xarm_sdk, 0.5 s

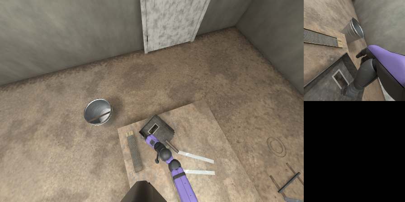R 252 -47 172, 13 -24 -96, 97 24 7, 64, tips 15 -10 122, 16 103 118, 7 36 87, -8 31 79, -18 32 70. Base. Camera 239 -43 1081, 24 -27 -93, -74 -67 0
arm.set_servo_cartesian([252.0, -47.0, 172.4, 175.9, 15.5, 102.7])
arm.set_gripper_position(586)
arm.move_thumb(14.9, -9.5, 121.8)
arm.move_index(16.0, 103.1, 118.2)
arm.move_middle(6.5, 36.3, 87.1)
arm.move_ring(-8.4, 31.2, 78.6)
arm.move_little(-17.9, 32.1, 70.1)
base.move(0.0, 0.0, 0.0)

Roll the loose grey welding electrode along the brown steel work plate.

arm.set_servo_cartesian([248.8, -44.9, 171.8, 176.0, 15.4, 102.7])
arm.set_gripper_position(592)
arm.move_thumb(15.0, -9.7, 121.7)
arm.move_index(15.9, 103.2, 118.2)
arm.move_middle(6.6, 36.2, 86.9)
arm.move_ring(-8.3, 31.1, 78.1)
arm.move_little(-17.6, 32.4, 70.3)
base.move(-53.3, 29.0, -4.5)
